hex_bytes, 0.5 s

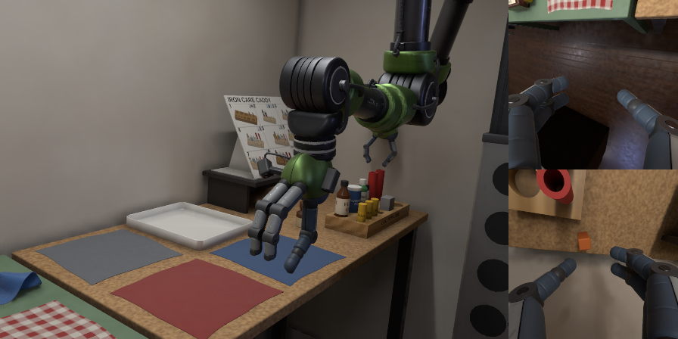R 477 255 1658, -14 99 6, -91 -15 38, 42, tips 0 -30 146, 12 29 147, -12 29 146. L 47 223 572, -32 86 -40, 54 52 67, 60, tips 0 39 145, 12 -38 146, -12 -38 146. Base. Camera 1226, 1 19 98, 100 -6 0

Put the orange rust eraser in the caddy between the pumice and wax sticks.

7E0753B9F800800800AB28008008008008008008008008007FF8027FC80080080084B800800800800800800800800800800800800
